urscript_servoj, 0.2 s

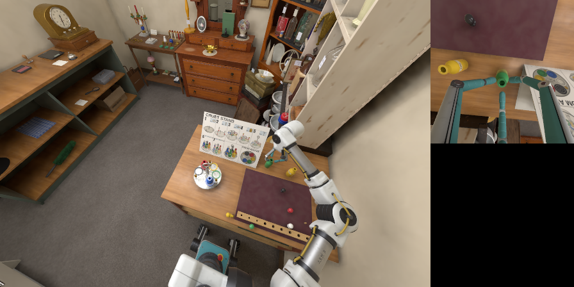R joints 104 30 -81 82 91 -101 -18, 716 -160 906, 0 0 -100, 35 94 0, 35, tips 0 -24 199, 21 12 199, -21 12 199. Torso joints 218. Base. Camera 196 20 1726, 51 20 -84, 37 -93 -1
servoj([1.8093, 0.5305, -1.4188, 1.4262, 1.5963, -1.7641, -0.3134])
rq_move(204)
set_thumb([0.000, -0.024, 0.199])
set_index([0.021, 0.012, 0.199])
set_middle([-0.021, 0.012, 0.199])
set_torso([0.218])
set_base([0.000, 0.000, 0.0000])

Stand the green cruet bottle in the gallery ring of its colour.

servoj([1.7854, 0.5446, -1.4326, 1.4500, 1.5817, -1.7306, -0.3076])
set_middle([-0.022, 0.012, 0.199])
set_base([0.000, 0.000, 0.0001])
